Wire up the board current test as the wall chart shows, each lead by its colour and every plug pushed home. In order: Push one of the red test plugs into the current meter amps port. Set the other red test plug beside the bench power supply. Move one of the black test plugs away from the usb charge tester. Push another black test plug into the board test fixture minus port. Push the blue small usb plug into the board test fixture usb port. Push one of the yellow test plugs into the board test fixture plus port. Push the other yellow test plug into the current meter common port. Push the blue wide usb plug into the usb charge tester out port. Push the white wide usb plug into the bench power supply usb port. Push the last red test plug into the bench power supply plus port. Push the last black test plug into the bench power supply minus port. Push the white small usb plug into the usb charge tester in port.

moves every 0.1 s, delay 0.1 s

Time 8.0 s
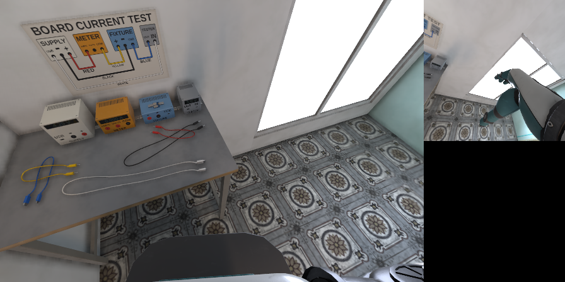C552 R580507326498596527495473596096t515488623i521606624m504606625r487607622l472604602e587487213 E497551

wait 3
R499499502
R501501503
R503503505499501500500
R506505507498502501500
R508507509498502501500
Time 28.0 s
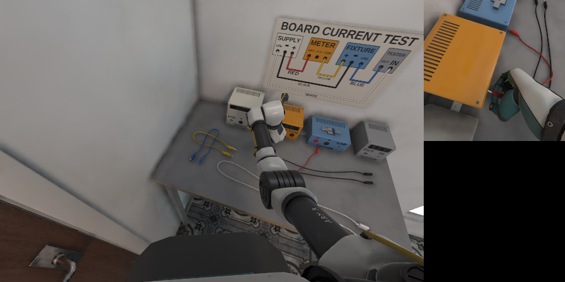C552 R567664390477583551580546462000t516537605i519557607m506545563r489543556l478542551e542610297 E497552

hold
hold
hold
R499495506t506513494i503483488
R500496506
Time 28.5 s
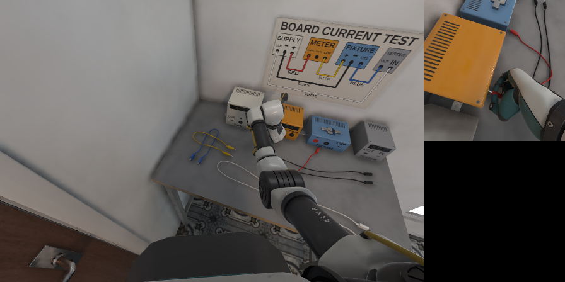C552 R567664390477583550580545461000t516538605i519558608m506545563r489543556l478542551e541610297 E497552

R501497506
R501498505
R502498505
R502499505
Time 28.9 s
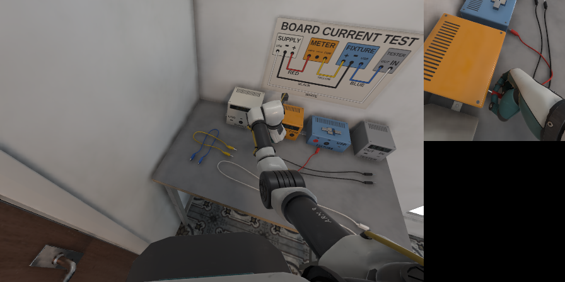C552 R567664390477583551580546462000t516537605i519557607m506545563r489543556l478542551e542610297 E497552

R503500505
R503500505
R503500505
hold
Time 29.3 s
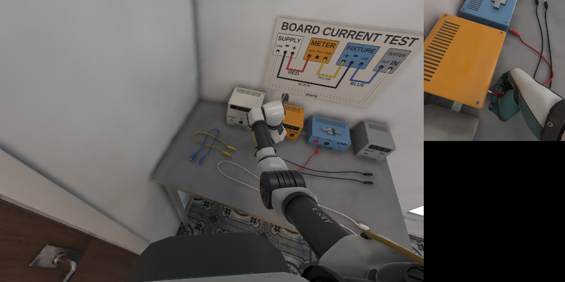C552 R568665391477583551581546462000t516537605i519557607m506545563r489543556l478542551e543610297 E497552

hold
R501499501t505511496i503487492
R500499498t502504499i501495498
R498500495t500499500i500501500
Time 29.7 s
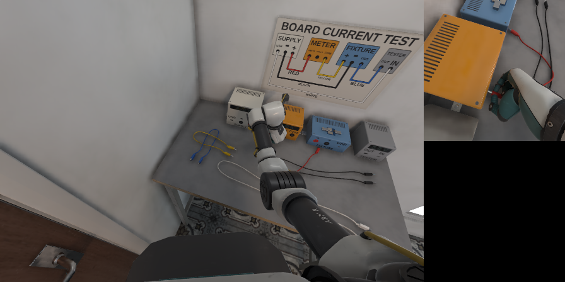C552 R568664390477583552581546462000t517536606i519557607m506545563r489543556l478542551e543610296 E497552

R497500493t500497501i500503500
R496500493t500495501i500506500
Rt500493500i499508500m500499505r500498504l500499504
R498497494t500494500i499506500m500498507r500499504l500499503
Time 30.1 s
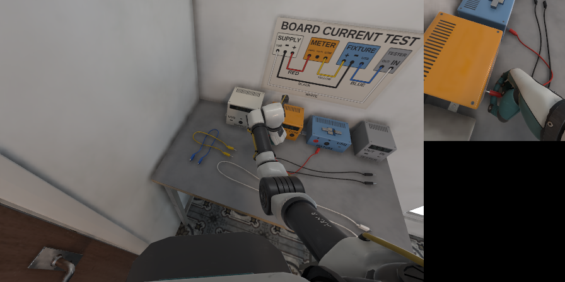C552 R567665387477583551581546462006t517532607i519561607m506545563r489543556l478542551e542613293 E497552

R498497491t501498500i499503500m500498508r500498507l501498505
R498498488m500500506l501500503
R498499489m500501504r500500504l500501503
R498498493r500500502l500500503
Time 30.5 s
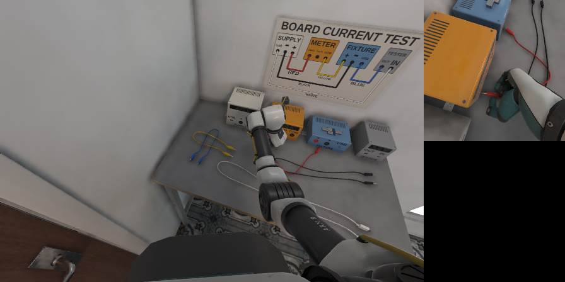C552 R566665384477583551581546462011t517528607i517565607m506543572r490540563l478540556e542615290 E497552

Rr500500502l500500502
R499498499m500500501
Rr500500501l501499501
hold
Rt500505500i500496501l501499501
hold
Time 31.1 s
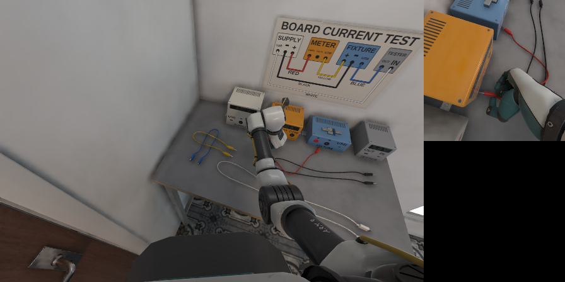C552 R566665383477583551581546462011t517529607i517565607m506543574r490540565l479539559e541616289 E497552

Ri501495500
Ri501494500
Rt500501500i501494500
Rt500497500i500495500
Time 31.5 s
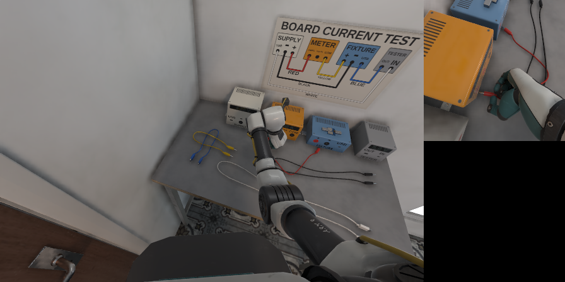C552 R566665383477583551581546462004t517533607i518560608m506543574r490540566l479539559e541616289 E497552

Rt500496500i500494500
Ri501495500
Rt500503499i500498498
Rt500505500i500498499
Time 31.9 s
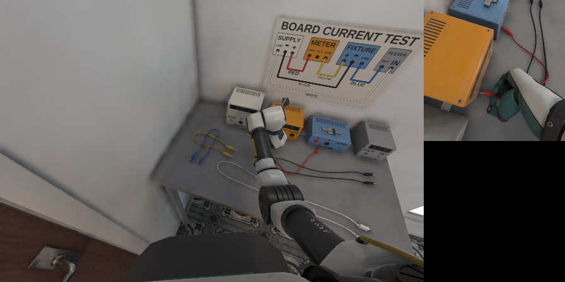C552 R566665383477583551581546462003t517530607i519553609m506543574r490540566l479539559e541616289 E497552

Rt500505500
Rt500504500
Rt500505500i500499500
hold
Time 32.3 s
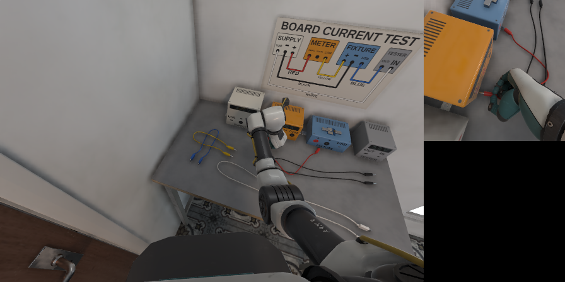C552 R566665383477583551581546462000t517536607i519552608m506543574r490540566l479539559e541616289 E497552

R499498500t500505500
R500498502t500505500
R500498504t501503498i501497498
R501498504m500500497r500500498l500500498
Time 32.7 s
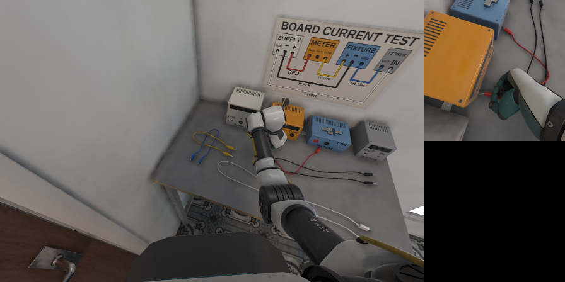C552 R566665384477583551581546462000t517540607i519552608m506543574r490540566l479539559e541616289 E497552

R500498503r500500497l500500497
R500499503t500502499i500497499m500500497
R499498503m500500497r500500497l500501498
R499498503r500501498l500501498
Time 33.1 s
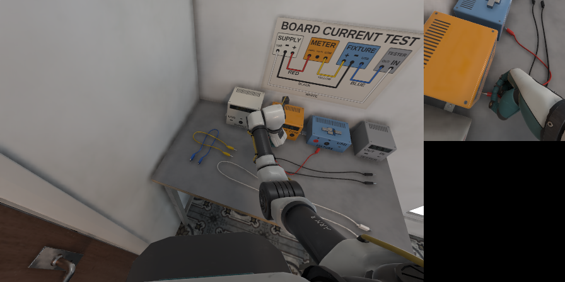C552 R567665385477583551581546462000t518540606i520551607m507544571r490540563l479539557e542614291 E497552

R499498502m500500498r500501498
R499498502t500502499
R499498502
hold
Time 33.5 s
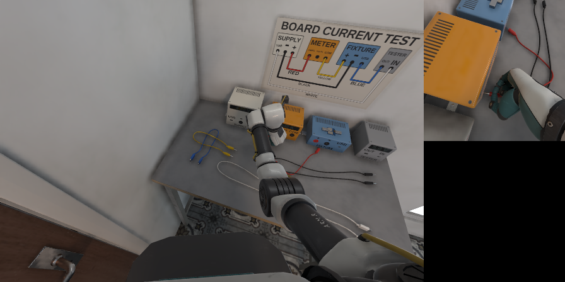C552 R567665387477583551581546462000t517540606i519551608m507544569r490541561l478540555e542613292 E497552

Ri501498499
hold
Rt500501499i500499499
R499498498
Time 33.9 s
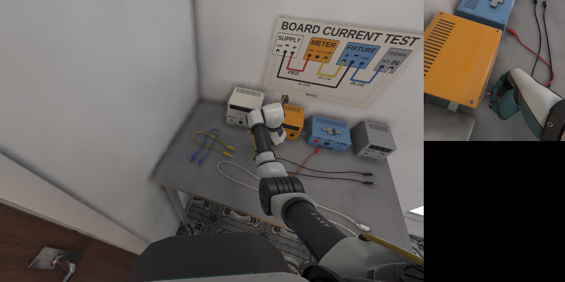C552 R567665387477583551581546462000t517540606i520551608m507544568r490541561l478540555e542613293 E497552

R498498495t500498499i499503499m500500501r500500501l501500501
R497496491t500492501i499510500m500500502r500499503l501499503
R495489488t500489500i498515500r500498503
R494482486t500490501m500500502r500499503l500499503
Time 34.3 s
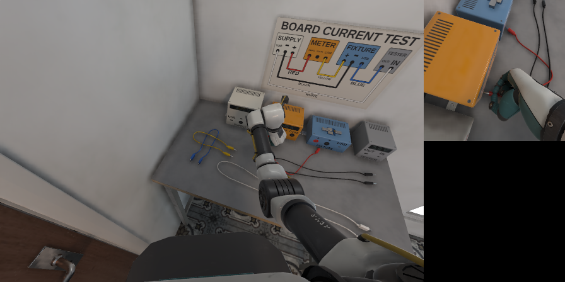C552 R566665386477583551581546462000t517537606i519555607m507544569r490541562l479540556e541614291 E497552

R495480487t500494500m500500502r500500502
R496484489t500498500m500500504l500500502
R498490494r500501501
hold
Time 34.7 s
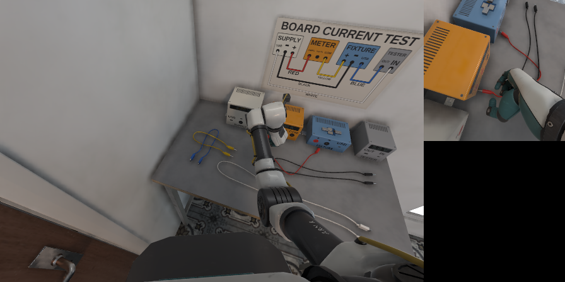C552 R564658381477583551581546462013t517527607i517567608m507543572r490540565l479539559e540617287 E497552

Ri500499500
R499498500
hold
B502502505
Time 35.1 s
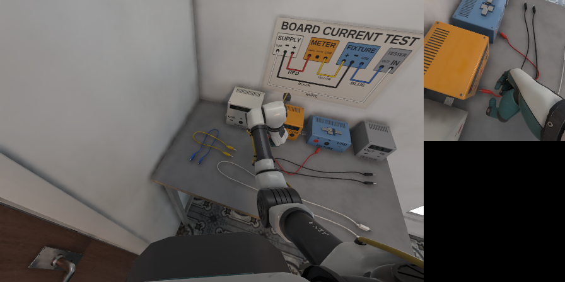C552 R564657381477583551581546462012t517528606i517566608m507543574r490540566l479539560e540618287 E497552

B506507519
B510514535
B512517543
B511515538
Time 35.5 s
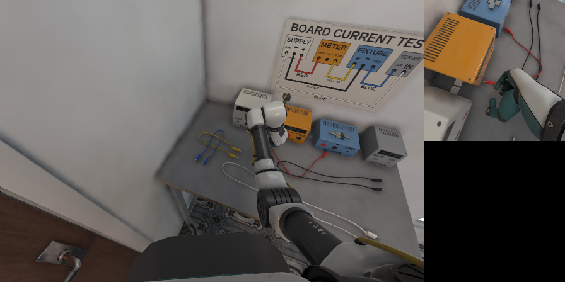C552 R563657381477583551580546463012t517528606i517566608m507543574r490540566l479539560e538617288 E497552

B506509522
hold
hold
hold
